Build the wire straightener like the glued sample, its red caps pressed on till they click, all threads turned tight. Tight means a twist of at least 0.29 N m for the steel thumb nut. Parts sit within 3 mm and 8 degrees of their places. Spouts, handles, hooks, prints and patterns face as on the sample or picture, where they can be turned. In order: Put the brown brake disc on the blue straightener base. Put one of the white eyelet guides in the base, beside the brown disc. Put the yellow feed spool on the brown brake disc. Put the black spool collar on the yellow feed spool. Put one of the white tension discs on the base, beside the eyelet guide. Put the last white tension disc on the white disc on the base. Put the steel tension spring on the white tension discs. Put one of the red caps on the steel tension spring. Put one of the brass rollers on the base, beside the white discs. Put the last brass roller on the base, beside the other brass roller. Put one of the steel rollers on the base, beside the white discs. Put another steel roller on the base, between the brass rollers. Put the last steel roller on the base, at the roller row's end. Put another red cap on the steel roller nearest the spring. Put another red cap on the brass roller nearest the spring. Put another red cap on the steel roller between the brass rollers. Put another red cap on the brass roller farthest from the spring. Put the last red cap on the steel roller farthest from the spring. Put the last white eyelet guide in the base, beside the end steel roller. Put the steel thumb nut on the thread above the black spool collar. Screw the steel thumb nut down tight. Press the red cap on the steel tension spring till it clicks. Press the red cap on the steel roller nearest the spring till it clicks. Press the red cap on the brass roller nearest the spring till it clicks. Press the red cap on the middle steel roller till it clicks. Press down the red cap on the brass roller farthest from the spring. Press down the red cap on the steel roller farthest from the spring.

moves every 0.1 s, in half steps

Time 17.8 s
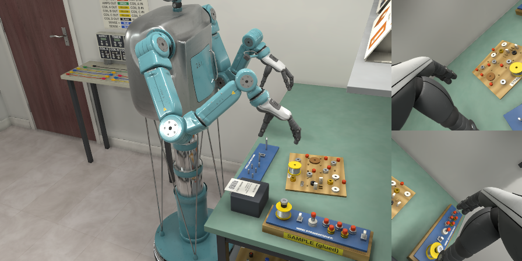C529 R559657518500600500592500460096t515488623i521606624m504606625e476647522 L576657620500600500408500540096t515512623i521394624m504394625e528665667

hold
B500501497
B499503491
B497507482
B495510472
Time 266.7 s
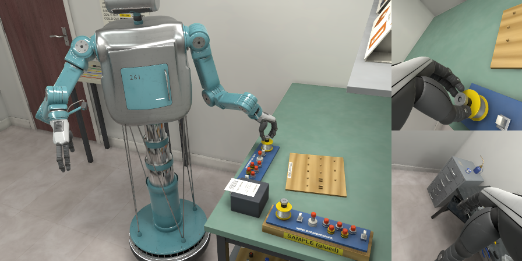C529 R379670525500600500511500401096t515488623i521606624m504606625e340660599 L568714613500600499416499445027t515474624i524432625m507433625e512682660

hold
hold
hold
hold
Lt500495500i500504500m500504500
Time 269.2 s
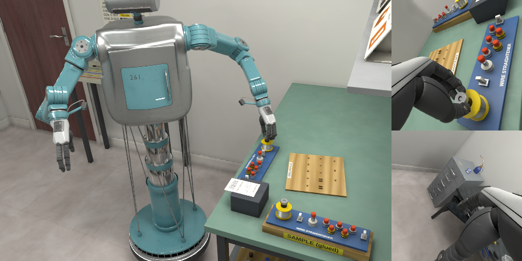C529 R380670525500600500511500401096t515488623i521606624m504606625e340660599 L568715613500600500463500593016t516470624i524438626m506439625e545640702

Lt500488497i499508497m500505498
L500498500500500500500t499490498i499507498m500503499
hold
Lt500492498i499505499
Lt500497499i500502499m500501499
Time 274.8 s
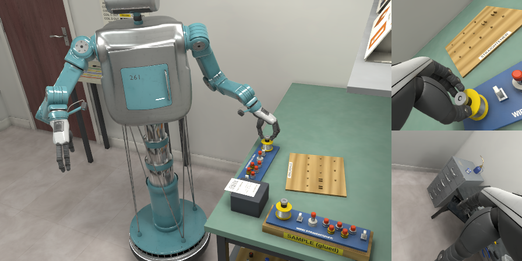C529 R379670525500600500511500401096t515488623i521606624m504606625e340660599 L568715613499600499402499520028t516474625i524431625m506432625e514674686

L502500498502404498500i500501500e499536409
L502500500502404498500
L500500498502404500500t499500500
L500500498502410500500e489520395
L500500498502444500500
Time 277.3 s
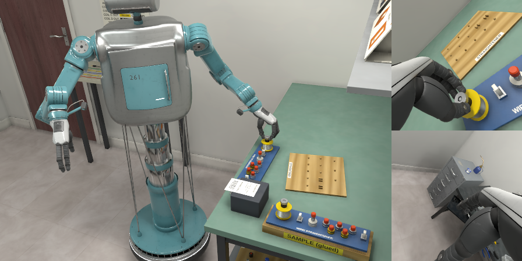C529 R379670525500600500511500401096t515488623i521606624m504606625e340660599 L568715613500600500410500544016t516469624i524438625m507438625e524665695

L502498500500584500500
L502498500500584500500e591390536
L500500502500584500500e591390515
L502500500498566500500e565422501
L502498500498534502500
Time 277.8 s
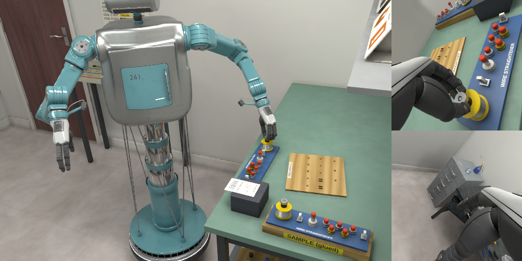C529 R379670525500600500511500401096t515488623i521606624m504606625e340660599 L568715613500600500461500592016t516469624i524438625m507438625e544641702

hold
hold
hold
Lt500488496i499506498m499506497e492510501
L502498500500496500500t500496499i500502499m500502499e477526504
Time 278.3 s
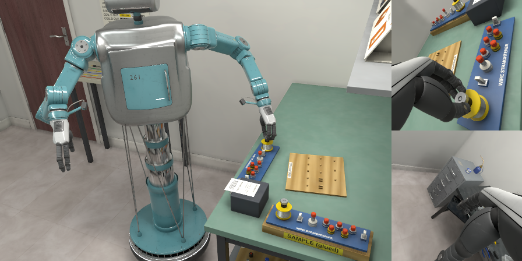C529 R379670525500600500511500401096t515488623i521606624m504606625e340660599 L568715613500600500465500594016t516469624i524438625m507438625e545640702

L502498500500476500500t500501500i500499500m500499500e446558507
L500498500500452498500t500501500i500499500
L498500500500428500500t500502500i500498500m500498500
L498500500500412500500t500502500i500498500m500497500
L498500500500406500500t500504500i500496500m500495500
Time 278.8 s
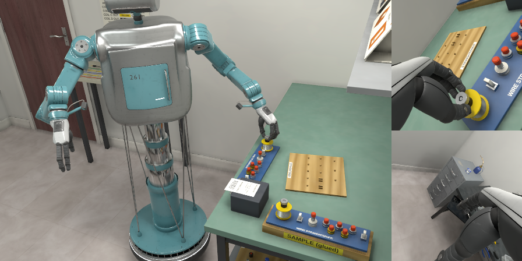C529 R379670525500600500511500401096t515488623i521606624m504606625e340660599 L568714614500600500431500573021t516472625i525436625m507436625e524661698

L498500498502404500500t500503500e422586418
L498502498502404500500i499498500m500498500e458564414
L500502498502404498500t500500499e493544418
L502500498502404498500e501536411
L502498498502404498500t500499500e508528406
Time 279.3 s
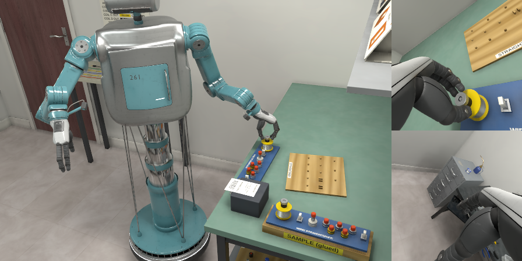C529 R379670525500600500511500401096t515488623i521606624m504606625e340660599 L568714613500600500401500485028t515475624i524432625m507432625e514678677

L500500500500404500500e504524401
L502500500502410500500
L500500498502444500500
L500500498502478500500
hold
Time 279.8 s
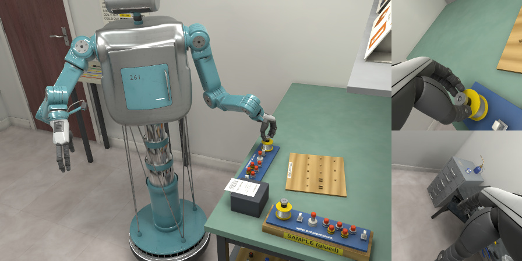C529 R379670525500600500511500401096t515488623i521606624m504606625e340660599 L568714613500600500427500431027t516474624i524432625m507432625e513682658

hold
hold
L500502500500502500500t500495500i500505500m500505500
L500502500500508500500
L500500500500526500500t500495500i500505500m500505500
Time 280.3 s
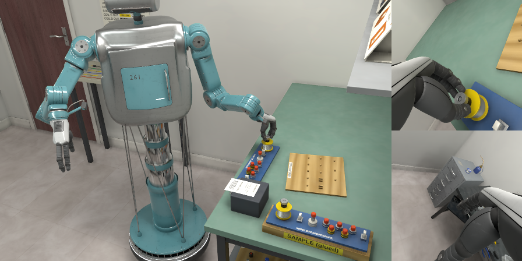C529 R379670525500600500511500401096t515488623i521606624m504606625e340660599 L568715613500600500424500435020t516471625i524436625m507435626e514682658

L502500500500548500500t499501500i500505500m500506500
L502500502500578500500i500505500m500501500e521478595
L500500502500602500500t499495499i500501500m500502499
L498500500500612500500t501487497i499502499m499503498e543438631
L498500500498606502500t501481495i499505498m499506498
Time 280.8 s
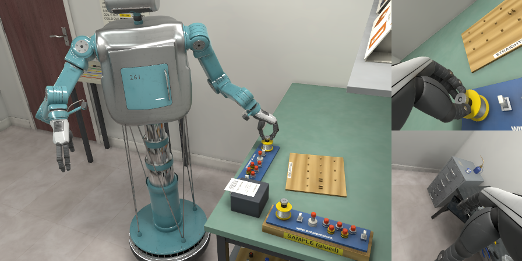C529 R379670525500600500511500401096t515488623i521606624m504606625e340660599 L568715613500600501400500499018t516471625i524438626m507438625e520674682

L500498500498568502500i499507497m499506497
L500498500498526500500t500483495i499508497m500508497
Li498509497
hold
hold
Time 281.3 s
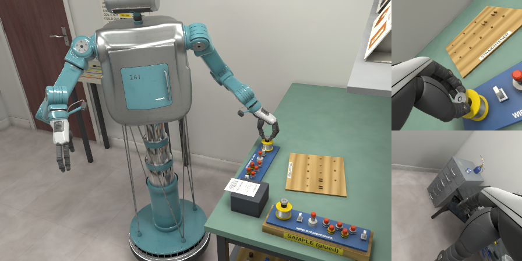C529 R379670525500600500511500401096t515488623i521606624m504606625e340660599 L568715613500600500404500529016t516469625i524438625m506438625e524667691

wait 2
L502498500
hold
L502498500500502500500
hold
L502498500500500500500
hold
L500498500500518500500
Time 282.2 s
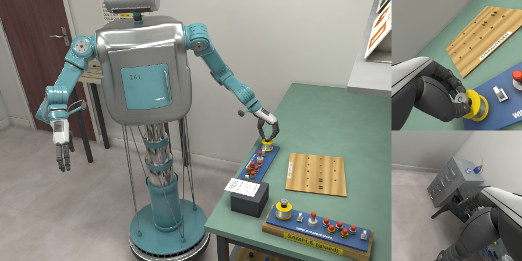C529 R379670525500600500511500401096t515488623i521606624m504606625e340660599 L568715613500600500404500529016t516470625i523438625m506438625e524667691

L500498500500550500500
L500498500500574500500e562420555
L502498502500584500500
L500498502500586500500
L500498502500584502500e573404514
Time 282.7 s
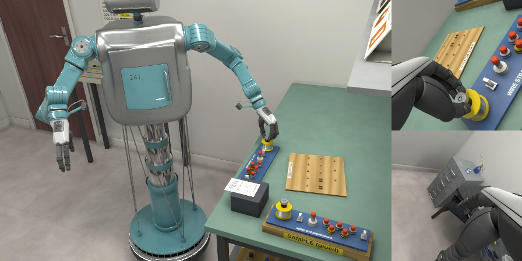C529 R379670525500600500511500401096t515488623i521606624m504606625e340660599 L568715613500600501439500579016t516469625i524438625m506438625e539647702

L500498500500564502500e551436498
L502498500498532500500
hold
hold
hold
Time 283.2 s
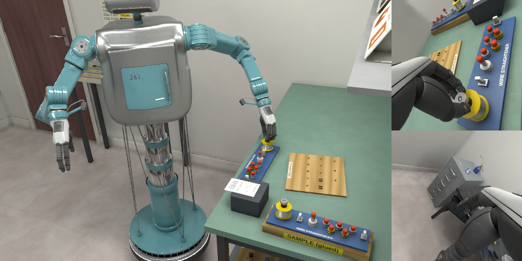C529 R379670525500600500511500401096t515488623i521606624m504606625e340660599 L568715613500600500464500593016t516469625i524438625m506438625e546639701

Lt500487496i499506498m500505498e496504501
L502496500500496500500t500496499i500502499m500502499e483518505
L500496500500476500500t500501500i500499500m500499500e450556506
L500498500500452500500t500501500i500499500m500499500
L498500500500428500500t500502500i500498500m500498500
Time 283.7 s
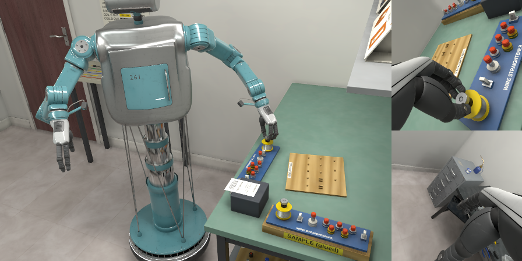C529 R379670525500600500511500401096t515488623i521606624m504606625e340660599 L568714613500600500443500582020t516471625i524436625m506436626e537649702

L498500500500414500500t500502500i500498500m500498500
L498500500500406500500t500504500i500496500m500496500
L500500498500404500500
L498502498502404500500t500502500e448570408
L498502498502404500500e482548412
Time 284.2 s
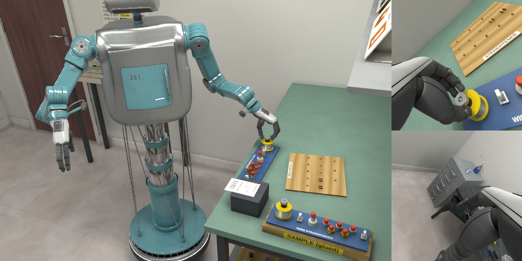C529 R379670525500600500511500401096t515488623i521606624m504606625e340660599 L568714613500600500401500512028t515475625i524432626m507432626e514674685

L500500500502404500500t500499500e504534414
L500500500502404500500e500532403
L502500498502404498500
L500500498502410498500
L498500500502442500500
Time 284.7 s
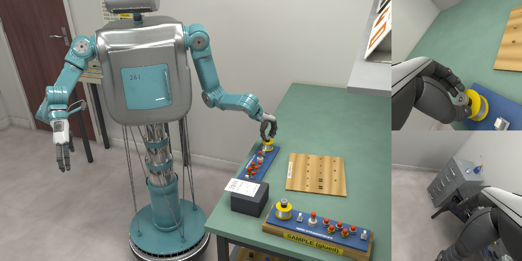C529 R379670525500600500511500401096t515488623i521606624m504606625e340660599 L568714613500600499424500434027t515474625i524432626m507432626e512682660

L500502500
hold
hold
hold
hold
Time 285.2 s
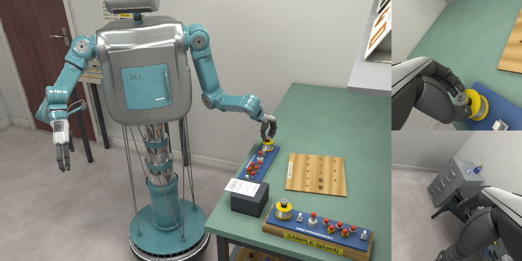C529 R379670525500600500511500401096t515488623i521606624m504606625e340660599 L568714613500600500427500432027t515474625i524432626m507432626e512682656

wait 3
Lt500493500i500506500m500506500
L502502500500506500500
L502502500500524500500i500506500m500506500e509496532
L502500500500548500500t500499499i500506499m500501499
L502500500500578500500i500506500
